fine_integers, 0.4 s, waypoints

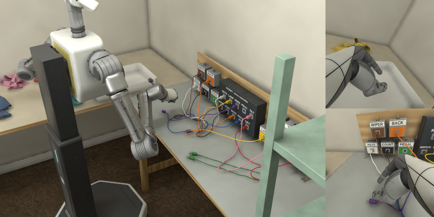R 478 -55 907, 12 63 -77, 98 -18 0, 12, tips 15 31 134, 16 71 136, 7 47 80, -11 43 71. L 381 421 981, 83 -22 -51, -26 -97 0, 13, tips 15 -30 134, 16 -71 135, 7 -47 80, -11 -43 71. Base. Camera -466 -1555 1916, 45 73 -52, 84 -54 -4
47777,-5504,90658,-19983,-16732,-7264,1184,1526,3069,13444,1627,7079,13553,716,4667,7951,-1062,4340,7108,38081,42137,98087,25965,-3419,14888,1271,1522,-3013,13390,1640,-7123,13528,703,-4685,7973,-1110,-4339,7144,0,0,0

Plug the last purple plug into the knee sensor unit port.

46760,-5247,86690,-18406,-17971,-6652,1157,1487,3086,13440,1614,7129,13543,715,4668,7932,-1067,4353,7069,38078,42120,98073,25966,-3410,14892,1298,1553,-3003,13391,1669,-7061,13507,616,-4711,7977,-1110,-4314,7078,-2,2,-1
